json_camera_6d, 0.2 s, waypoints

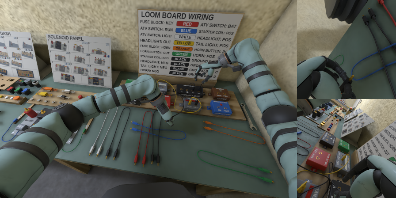R 261 -95 602, -17 75 63, -88 -41 25, 12, tips 13 22 104, 12 57 105, 5 36 62. L 98 94 557, 39 41 83, -47 -68 56, 0, tips 15 -33 89, 16 -51 91, 5 -37 53. Base. Head -3 43. Camera 545, 0 -67 -74
{"right": {"position": [0.261, -0.095, 0.602], "rotation": [-0.452, 0.513, -0.730, -0.876, -0.410, 0.254], "gripper": 0.012, "thumb": [0.013, 0.022, 0.104], "index": [0.012, 0.057, 0.105], "middle": [0.005, 0.036, 0.062]}, "left": {"position": [0.098, 0.094, 0.557], "rotation": [-0.794, 0.603, 0.072, -0.468, -0.684, 0.559], "gripper": 0.000, "thumb": [0.015, -0.033, 0.089], "index": [0.016, -0.051, 0.091], "middle": [0.005, -0.037, 0.053]}, "base": [0.000, 0.000, 0.000], "head": [-0.052, 0.748]}

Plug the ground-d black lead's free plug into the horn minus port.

{"right": {"position": [0.229, -0.075, 0.571], "rotation": [-0.443, 0.414, -0.795, -0.859, -0.450, 0.244], "gripper": 0.012, "thumb": [0.013, 0.022, 0.104], "index": [0.012, 0.057, 0.105], "middle": [0.005, 0.037, 0.063]}, "left": {"position": [0.103, 0.074, 0.545], "rotation": [-0.707, 0.690, 0.155, -0.526, -0.659, 0.537], "gripper": 0.000, "thumb": [0.017, -0.049, 0.079], "index": [0.018, -0.034, 0.080], "middle": [0.005, -0.037, 0.052]}, "base": [0.000, 0.000, 0.000], "head": [-0.052, 0.748]}
